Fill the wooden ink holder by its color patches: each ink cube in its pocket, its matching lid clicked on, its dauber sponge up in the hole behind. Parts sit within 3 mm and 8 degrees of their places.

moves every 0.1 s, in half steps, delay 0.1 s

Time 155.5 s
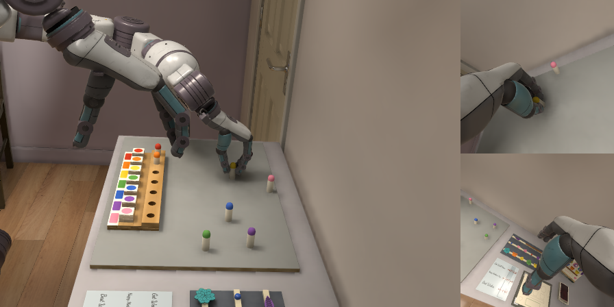C526 R465582424501600500600499506119t521486652i530630654m506630655e340572384 L513667569500600500405500469010t521457654i534427655m510428655e427604660

Lt501491498i499504499
L494498499
L479494496i499505498m500502498
L456490493
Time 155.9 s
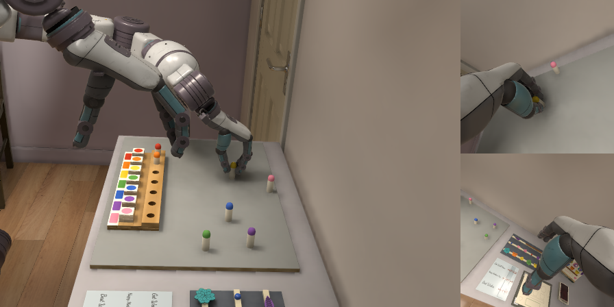C526 R465582424500600500600500506119t521486652i530630654m506630655e340572384 L512667568500600500405499469008t521455653i534426655m509428654e427604660

L430486488m500503499e492494520
L416482487502500500500e492494520
L411480486t501492498i499505499e492496518
L411482484t501491498i499506499m500503499e491498516
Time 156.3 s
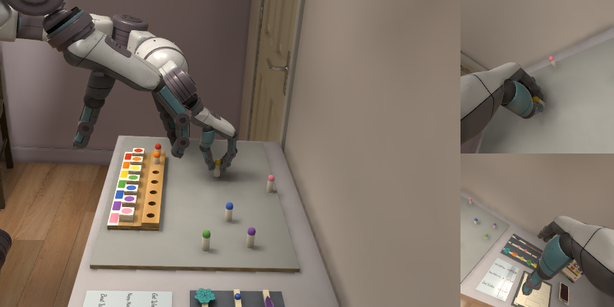C526 R465582424500600500600500506119t521486652i530630654m506630655e340572384 L499664567500600500405500469008t521455653i534427655m509428654e425603664

L411482484t501491497i499506498e494496511
L411484484e496496509
L411484484e497498507
L413486484e498504502
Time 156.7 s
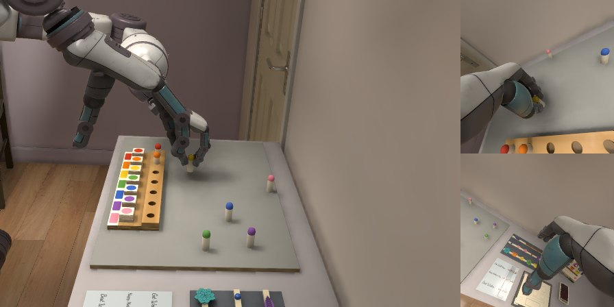C526 R465582424500600500600500506119t521486652i530630654m506630655e340572384 L480661564501600500405501469007t521455653i534427655m509428654e424603667

L415494485e500506498
L430502486e501508496
L451510490e501512496
L472514494e501510496
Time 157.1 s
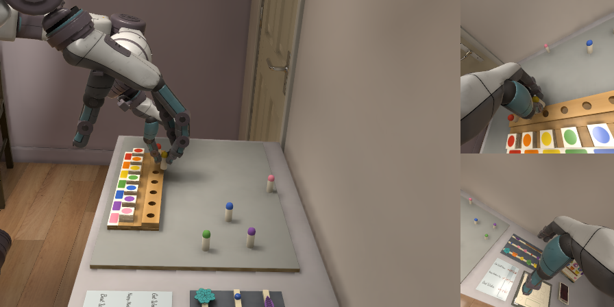C526 R465582424501600500600499506119t521486652i530630654m506630655e340571384 L463659561501600500405501469007t521455653i534427655m509428654e423604667

hold
hold
hold
L503500503494498509500
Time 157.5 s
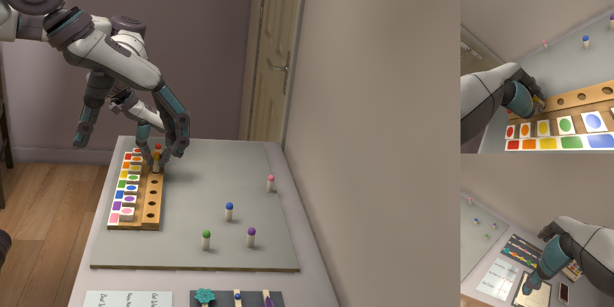C526 R465582424500600500600500506119t521486652i530630654m506630655e340571384 L460661560500600501405500469007t521455653i534427655m509428654e423605667

L505502505490498519500
L505506505493500514500
L502508502
L500506500502500498500
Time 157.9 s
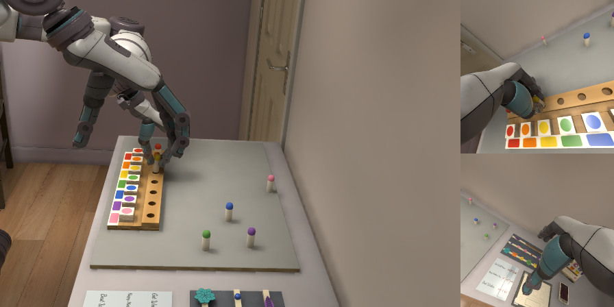C526 R465582424501600500600499506119t521486652i530630654m506630655e340572384 L460661561492600496406491468007t521455653i534427655m509428654e422606669

L500504500503500493500
L495504497505500485500
L491508496506500478500
L491514496505500485500e506500491
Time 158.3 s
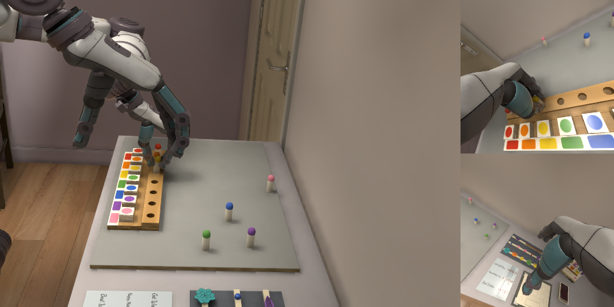C526 R465582424501600500600499506119t521486652i530630654m506630655e340571384 L460662561497600498405496468007t521455653i534427655m509428654e422607668

L496518499
L500512500
hold
hold
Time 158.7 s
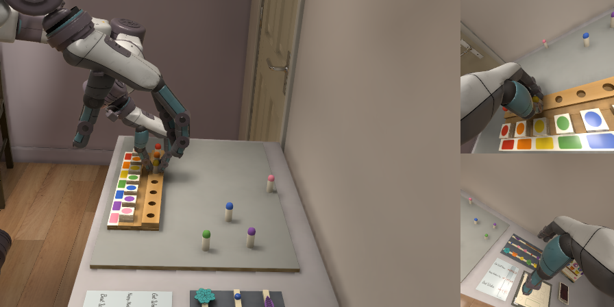C526 R465582424500600500600500506119t521486652i530630654m506630655e340571384 L459665560504600500405504468007t521455653i534427655m509428654e422608667

hold
L500502500t500496499i500503499m500502499
L500504500t500499500i500501500m500501500
Lt500501500i500499500m500499500
hold
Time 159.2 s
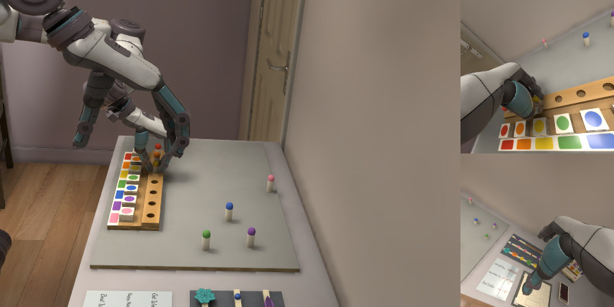C526 R465582424501600500600499506119t521486652i530630654m506630655e340572384 L459666560504600500405503468008t521456653i534427655m509428654e422608667

Lt500501500i500499500m500498500
L500498500t500501500i500498500m500498500
L500484500t500505500i499495500m500494500
L502466500t501507500i499494500m500494500
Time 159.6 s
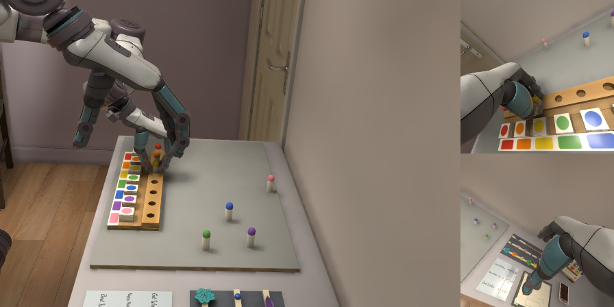C526 R465582424500600500600500506119t521486652i530630654m506630655e340572384 L459665560503600500405503468013t521458653i534424655m509425654e422608667

L503456495i500496500
L505454487e513474485
L518470461e525480462
L535486433e535492433
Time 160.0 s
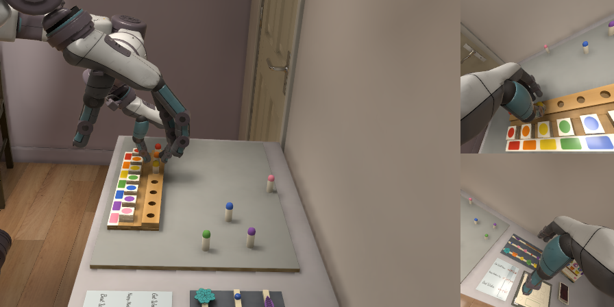C526 R465582424501600500600499506119t521486652i530630654m506630655e340571384 L460656558504600500405504468024t521464653i534420655m509420654e424604666

L544500411e540502412
L551502401e541502403
L552504399e536502400
L550502399e530502400
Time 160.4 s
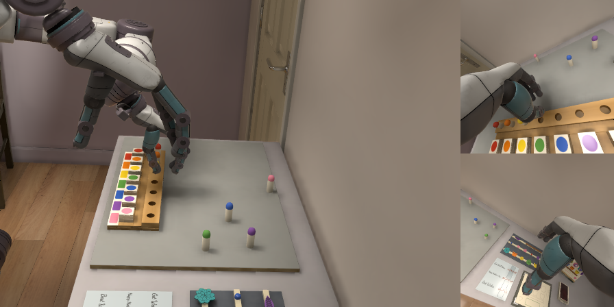C526 R465582424500600500600500506119t521486652i530630654m506630655e340571384 L470656540503600500405503468024t521464653i534420655m509420654e432603649

L550500399e525498398
L550504399e521500397
L552504399e516500401
L552502399e511498397
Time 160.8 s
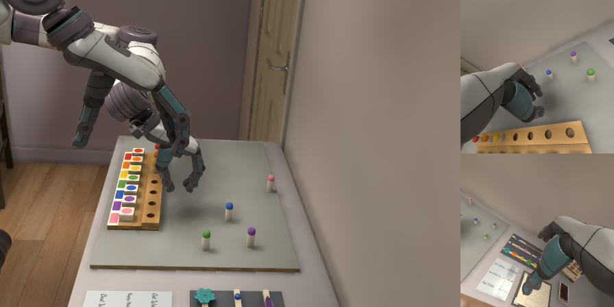C526 R465582424500600500600500506119t521486652i530630654m506630655e340571384 L480657518502600501405503468024t521464653i534419655m509420654e437603627

L550502399e507496396
L550502399e502496395
L549502404e497496398
L546502410e492494406
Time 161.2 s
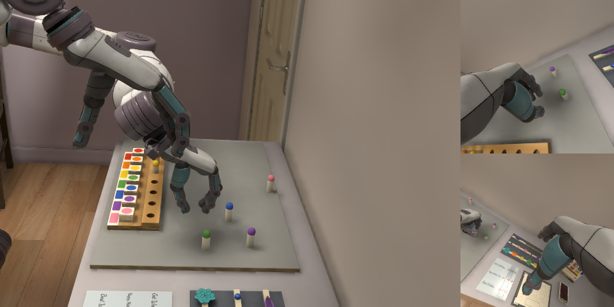C526 R465582424500600500600500506119t521486652i530630654m506630655e340571384 L491658497502600501405502468024t521464653i534419655m509420654e439602604

L536502431498500500500
L523502456499500504500
L512500481
L505500497498500500500
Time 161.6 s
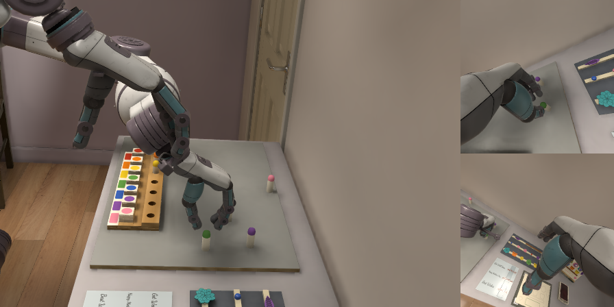C526 R465582424500600500600500506119t521486652i530630654m506630655e340571384 L497658484500600501405500468024t521464653i534419655m509420654e437601587

hold
hold
L498516500
L498532498500502500500
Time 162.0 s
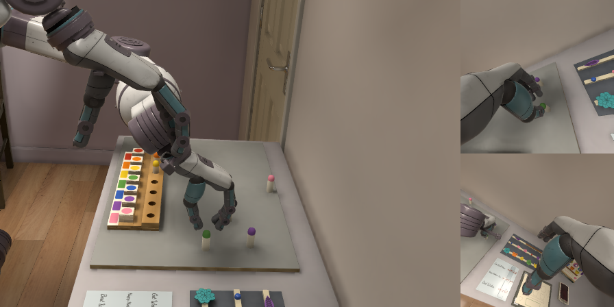C526 R465582424501600500600500506119t521486652i530630654m506630655e340571384 L497658484500600500405500468024t521464653i534419655m509420654e437602586

L498540498
L500538500
L500530500e498510500
L500518500
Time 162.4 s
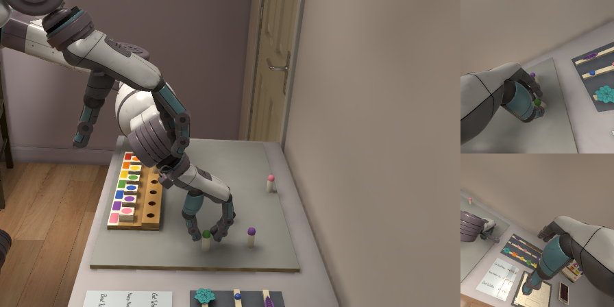C526 R465582424500600500600500506119t521486652i530630654m506630655e340572384 L497666484500600500405500469024t521464653i534419655m509420654e436606586

L500506500
hold
hold
Lt500498500i500503500m500501500
Lt500495500i500506500m500504500
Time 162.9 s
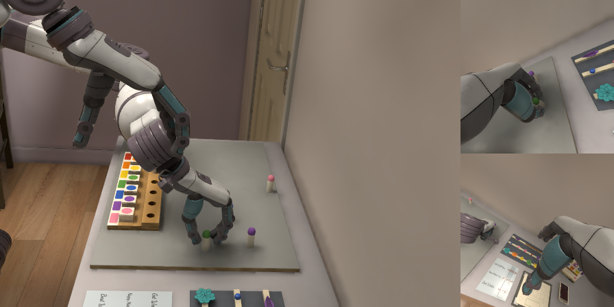C526 R465582424501600500600499506119t521486652i530630654m506630655e340571384 L497668484500600500405500469024t521464653i534420655m509420654e436606586

Li500506500m500504500
Lt500496500i500506500m500505500
Lt500496500i500506500m500505500
Lt500496500i500506500m500505500
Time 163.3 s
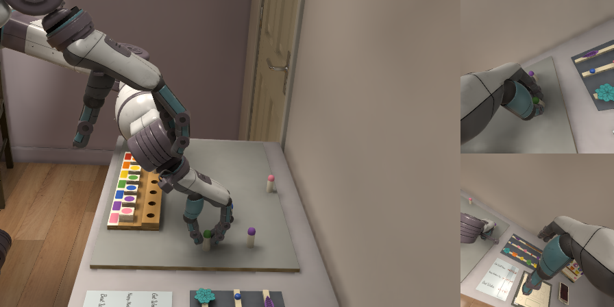C526 R465582424501600500600499506119t521486652i530630654m506630655e340572384 L497668484500600500405500469013t522459653i534427655m509425654e436606586

Lt500501500i500501499m500505500
Lt500499500i499503499m501500500
Lt500495499i499504499m500500499
Lt501491498i499505499m500501499
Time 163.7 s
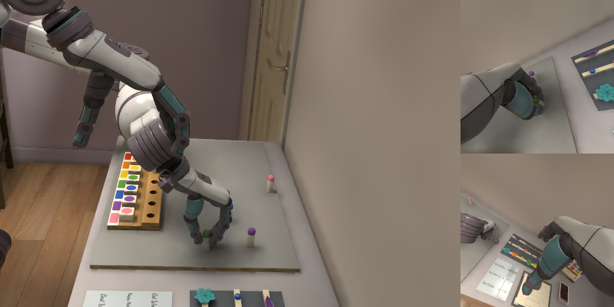C526 R465582424501600500600500506119t521486652i530630654m506630655e340572384 L497667484500600500405500469010t521459654i534430655m509428655e436606586

L498500502
L491496516t501492498m500503499
L480492533i499505499m500504499
L467488558
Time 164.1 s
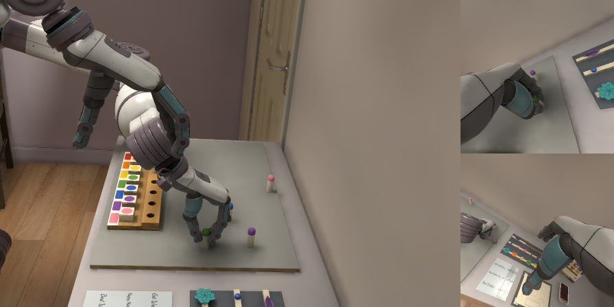C526 R465582424500600500600499506119t521486652i530630654m506630655e340572384 L496667486500600500405500469008t521457653i534430655m509428654e436607588

L455484577i499506498e509496590
L449482589t501491497m499504498e507492601
L447480589t502490497e502494598
L447482589e498498595
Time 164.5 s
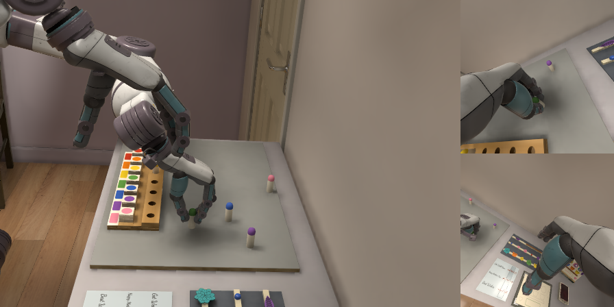C526 R465582424501600500600499506119t521486652i530630654m506630655e340572384 L486664502501600499405501469007t521457653i534431655m509429654e438606605

L449482589e495496591
L447484589e491496590
L447484589e487498591
L447488589e482500590
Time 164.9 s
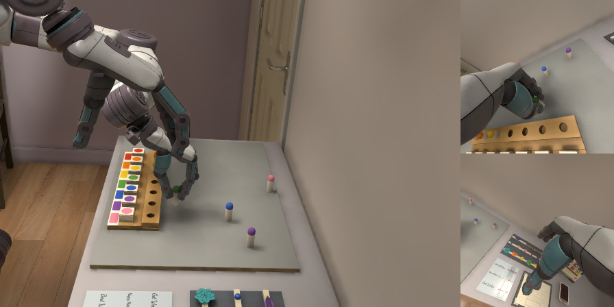C526 R465582424501600500600499506119t521486652i530630654m506630655e340572384 L475660521501600499405501469007t521457653i534431655m509429654e437606626

L447494589e480500586
L451500586e475500585
L454506581e474502577
L464510561e478504558
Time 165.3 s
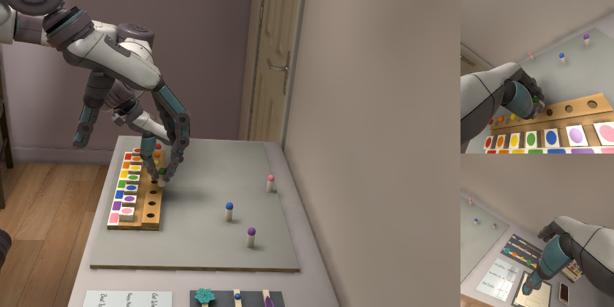C526 R465582424501600500600499506119t521486652i530630654m506630655e340572384 L465659539501600499405500469007t521457653i534431655m509429654e433606645

L477510538e485504536
L491506516
L497504505
hold
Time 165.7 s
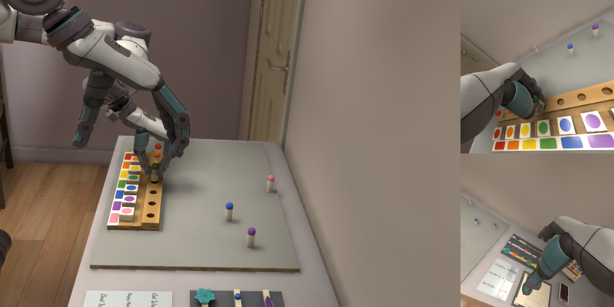C526 R465582424501600500600499506119t521486652i530630654m506630655e340572384 L460661547500600500405500469007t521457653i534431655m509429654e429607654

L500500500
L500500502500498502500
L505502503494498511500
L509504502488500519500
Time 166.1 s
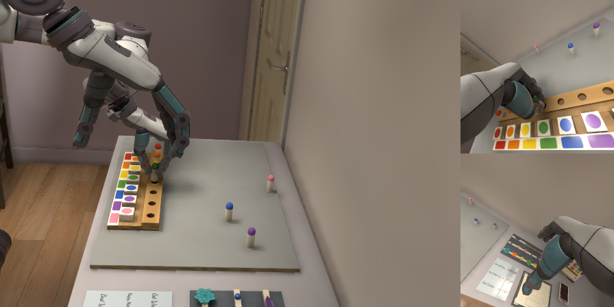C526 R465582424501600500600499506119t521486652i530630654m506630655e340572384 L460661547499600500405498468007t521457653i534431655m509429654e429607654

L507506505489500515500
L505506503
L502506502500500498500
L500504498502500491500
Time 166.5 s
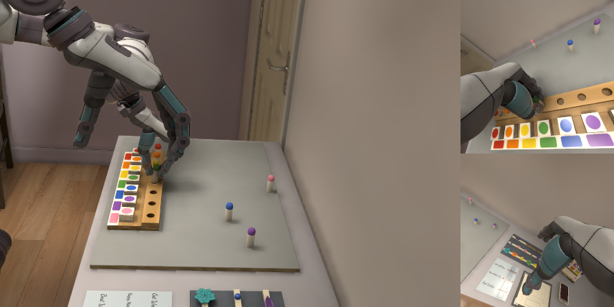C526 R465582424501600500600499506119t521486652i530630654m506630655e340572384 L461662547490599494406489468007t521457653i534431655m509429654e427609657

L493506497505500485500
L489508496508500480500e508496488
L491514498505500485500e506496489
L498516498e501504496
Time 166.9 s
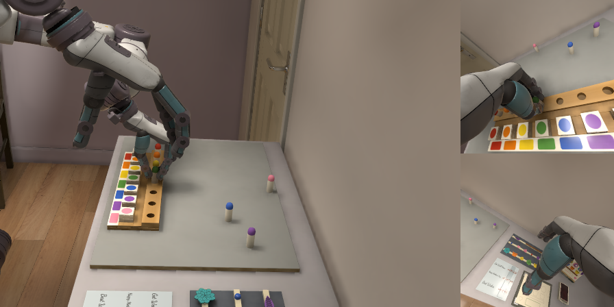C526 R465582424500600500600500506119t521486652i530630654m506630655e340571384 L460663547501600498405500468007t521457653i534431655m509429654e428609655

L500512500
hold
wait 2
L500502500t501495499i499503499m500502499
L500504500t500499500i500501500m500501500
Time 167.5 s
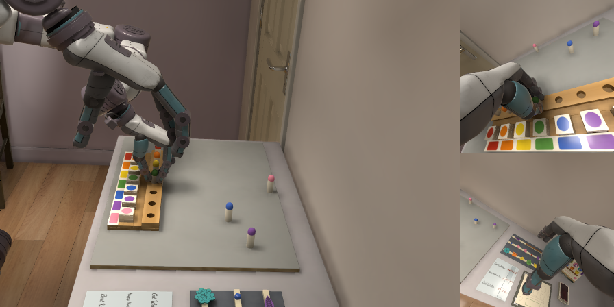C526 R465582424501600500600499506119t521486652i530630654m506630655e340571384 L460665547502600497405501468007t521457653i534431655m509429654e428610655

Lt500501500i500499500m500499500
hold
Lt500501500i500499500m500498500
L502498500t500501500i500498500m500498500
L500476500t500505500i500494500m500494500
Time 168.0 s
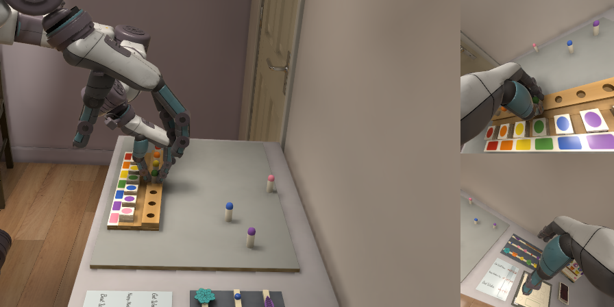C526 R465582424501600500600499506119t521486652i530630654m506630655e340572384 L460666547502600497405501468010t521459653i535429655m508428654e428610655

L502454500t500507500i499489499m500492500
L514448491i499492499m500494500
L530458479t500502500i499496500e516470478
L554478464e520476461
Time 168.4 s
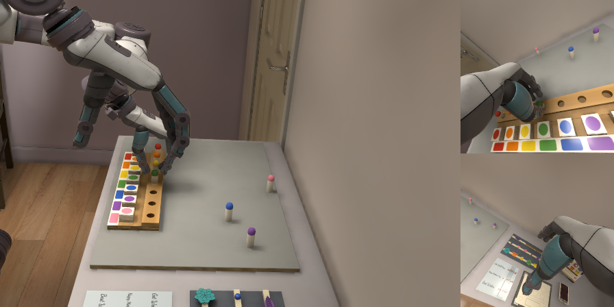C526 R465582424501600500600499506119t521486652i530630654m506630655e340571384 L462658546503600497405502468025t521465653i534420654m509420654e429607654

L574492454i500501500e521486453
L583502448e520494442
L585500447e520494441
L583500448e518494441
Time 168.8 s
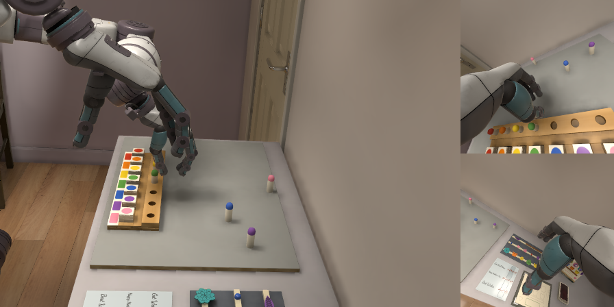C526 R465582424500600500600500506119t521486652i530630654m506630655e340571384 L475655537502600498405501468025t521465653i534420655m509419654e433603644

L583500448e517494437
L585502447e515494435
L585506447e514496432
L583508448
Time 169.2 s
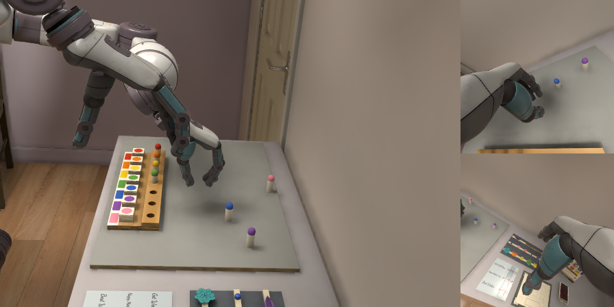C526 R465582424500600500600500506119t521486652i530630654m506630655e340571384 L493656526501600498405500468025t521465653i534420655m509419654e437602631

L576512453
L558510463502500500500
L538508476504500501500
L518504488502500502500
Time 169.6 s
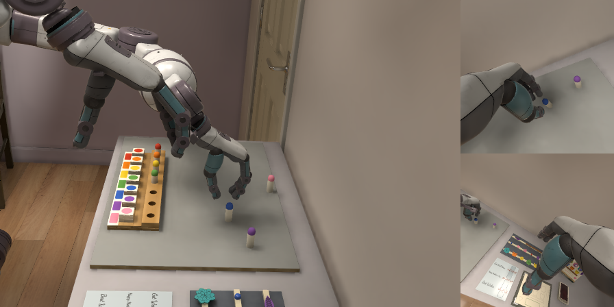C526 R465582424500600500600500506119t521486652i530630654m506630655e340571384 L508658516500600499405500468025t521465653i534420655m509419654e439602616

hold
L500500502
hold
L500502500
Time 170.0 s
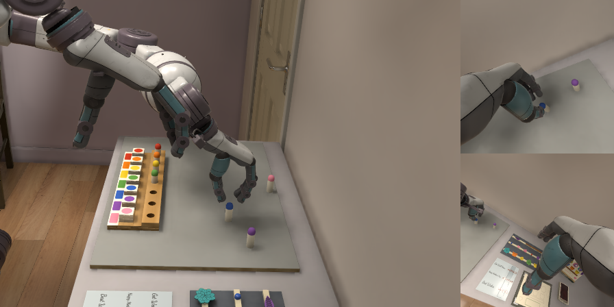C526 R465582424500600500600500506119t521486652i530630654m506630655e340571384 L510658515499600500405499468025t521465653i534420655m509419654e439602613

L498516500
L498530500e497508505
L498538500
L500534500
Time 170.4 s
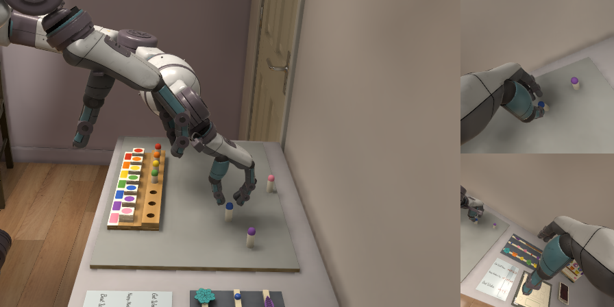C526 R465582424501600500600499506119t521486652i530630654m506630655e340572384 L510661515500600500405500468025t521465653i534420655m509419654e439603613

L500530500
L500518500500500498500
hold
hold
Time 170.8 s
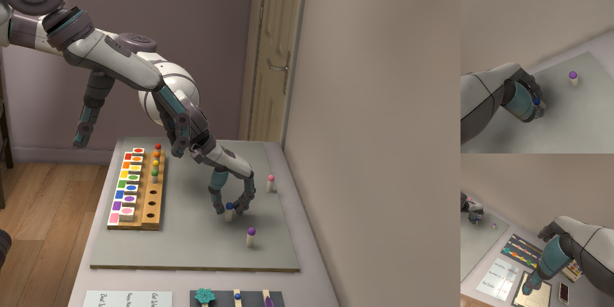C526 R465582424500600500600500506119t521486652i530630654m506630655e340572384 L510667515500600500405500468025t521465653i534420655m509419654e438606613

L500500500
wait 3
Lt500496500i500503500m501503500
Lt500494500i500505500m501504500
Li500505500m500504500
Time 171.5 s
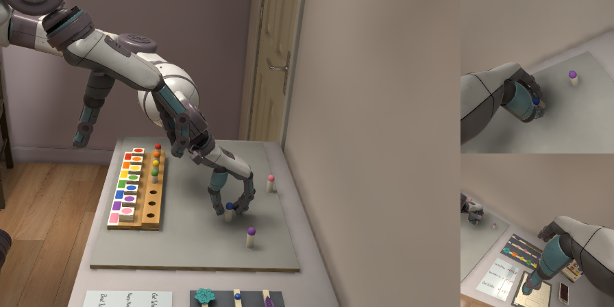C526 R465582424500600500600500506119t521486652i530630654m506630655e340572384 L510667515500600500405500468024t521464653i534421655m509420654e438606613

Lt500495500i500505500m500505500
Lt500495500i500505500m500505500
Lt500495500i500505500m500505500
Lt501500500i500500499m500505500
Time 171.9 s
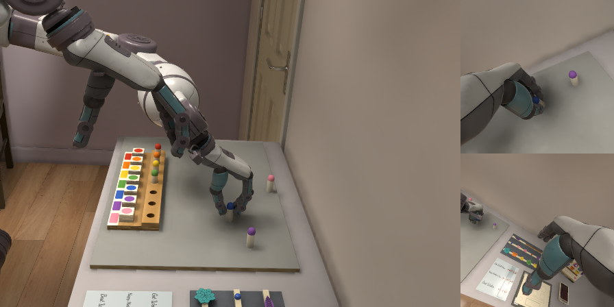C526 R465582424500600500600500506119t521486652i530630654m506630655e340571384 L510667515500600500405500468011t521458654i534427655m509426654e438606613

Li500500499m500502500
Lt501494498i499504499
Lt500490497i499506499m500501499
L492498502
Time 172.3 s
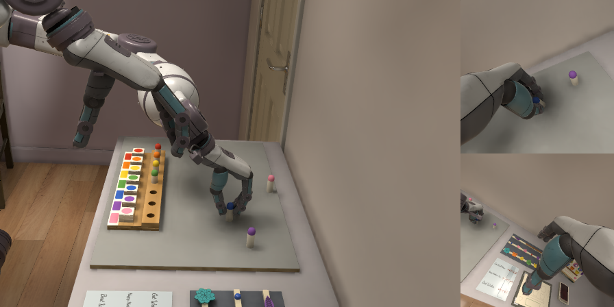C526 R465582424501600500600499506119t521486652i530630654m506630655e340572384 L510667515500600500405500468010t521458654i534427655m509429655e438606613

L479494509
L459490517m499503499
L438486524e497494546
L424482528e496492550
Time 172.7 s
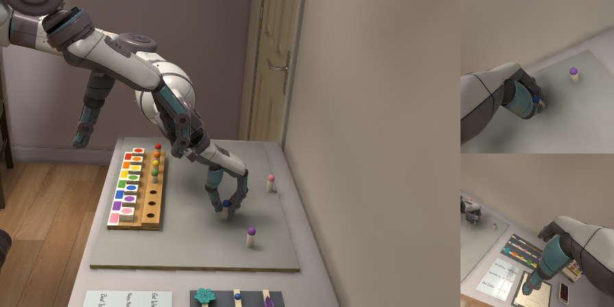C526 R465582424500600500600500506119t521486652i530630654m506630655e340572384 L506666516501600500405501468008t520456653i534428655m509428655e438606617

L418480530t502491498m500503498e494494550
L416482530t502490497i499506498e494498548
L417484532e493500544
L419484532e492500541
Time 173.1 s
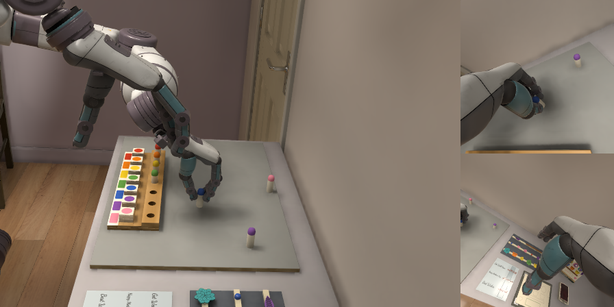C526 R465582424501600500600499506119t521486652i530630654m506630655e340572384 L489662523502600499405501468007t520456653i534428655m509429654e437605628

L418482530t502491498e491500537
L418488530i498507498e491502535
L420494529e493496534
L434502524e499476525
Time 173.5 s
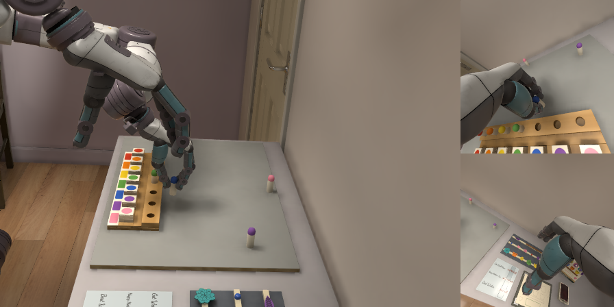C526 R465582424501600500600499506119t521486652i530630654m506630655e340572384 L472659529501600499405501468007t520455653i534428655m509429654e435606636

L455510518503500503500e501472516
L475512509e501484506
hold
L498502500
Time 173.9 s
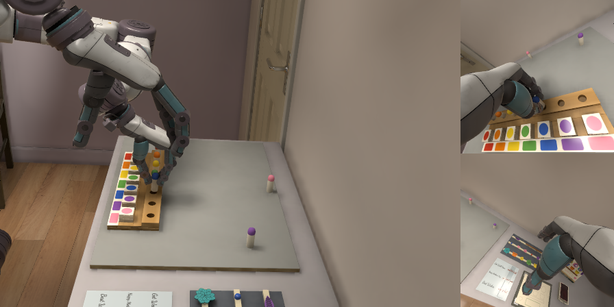C526 R465582424501600500600499506119t521486652i530630654m506630655e340571384 L461660533501600500405501469007t520455653i534428655m509429654e435602640

hold
hold
L503502503490500508500
L506502507479498515500
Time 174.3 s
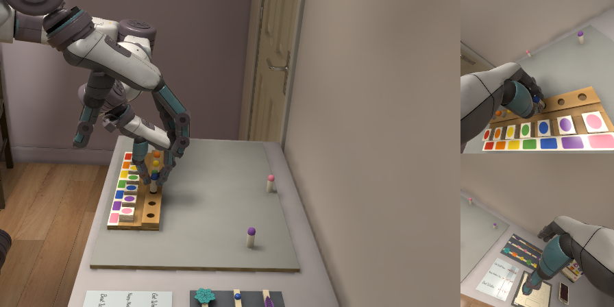C526 R465582424500600500600500506119t521486652i530630654m506630655e340571384 L461660533500600500405500469007t520455653i534428655m509429654e435602640

L506506509
L503506503493500504500
L500506500500500498500
L500504498503500493500
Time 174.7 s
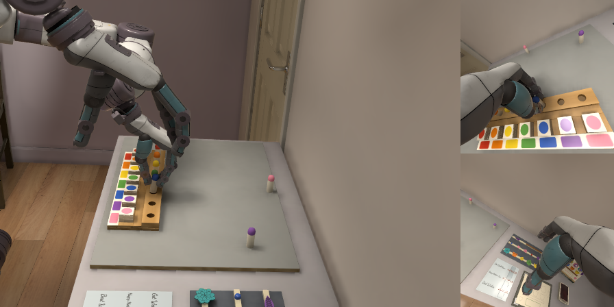C526 R465582424501600500600499506119t521486652i530630654m506630655e340572384 L462661534493599490406490468007t520455653i534428655m509429654e432606646

L495504497505500485500
L491508498506500478500
L491514498505500485500e504500489
L496518499e502500491
